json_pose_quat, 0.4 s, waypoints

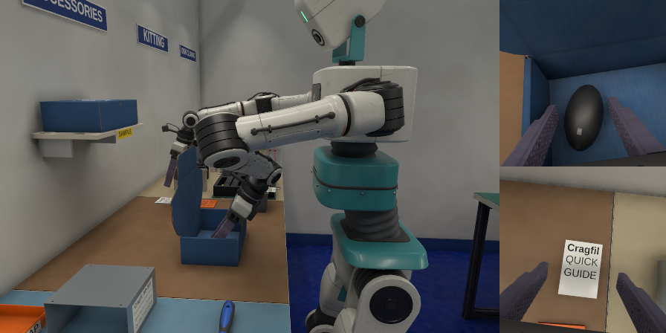R 660 -394 92, 32 -2 -95, -5 -100 0, 98. L 414 58 33, 57 0 -82, -1 -100 0, 72. Base. Camera 244 946 449, 8 -97 -21, -100 -8 1
{"right": {"position": [0.660, -0.394, 0.092], "rotation": [0.005, 0.986, -0.026, 0.163], "gripper": 0.098}, "left": {"position": [0.414, 0.058, 0.033], "rotation": [0.001, 0.954, -0.004, 0.299], "gripper": 0.072}, "base": [0.000, 0.000, 0.000]}

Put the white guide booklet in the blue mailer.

{"right": {"position": [0.675, -0.394, 0.021], "rotation": [0.002, 0.991, -0.026, 0.132], "gripper": 0.095}, "left": {"position": [0.418, 0.072, 0.117], "rotation": [0.000, 0.968, -0.002, 0.252], "gripper": 0.070}}
